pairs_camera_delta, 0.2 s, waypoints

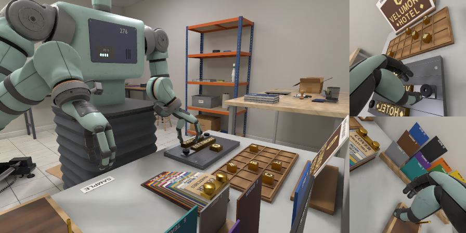R -142 81 371, 1 97 22, 76 14 -64, 33, tips 12 16 104, 18 62 105, 4 62 105. L 48 82 686, 1 98 22, -100 0 3, 33, tips 13 -16 105, 20 -62 105, 5 -62 105. Base. Camera 303, 0 -98 -22

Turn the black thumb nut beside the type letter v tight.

R: position x=+0 y=+0 z=+1 rotation rx=-0.2 ry=+0.2 rz=+0.1 grip=+1 thumb thumb_x=+0 thumb_y=+0 thumb_z=+0 index index_x=+0 index_y=+0 index_z=+0 middle middle_x=+0 middle_y=-1 middle_z=+0 | L: position x=-8 y=+4 z=-5 rotation rx=+0.1 ry=-1.0 rz=-0.2 thumb thumb_x=+0 thumb_y=+0 thumb_z=+0 index index_x=-1 index_y=-1 index_z=+0 middle middle_x=+0 middle_y=+0 middle_z=+0 | base forward=+0 left=+0 turn_left=+0.0
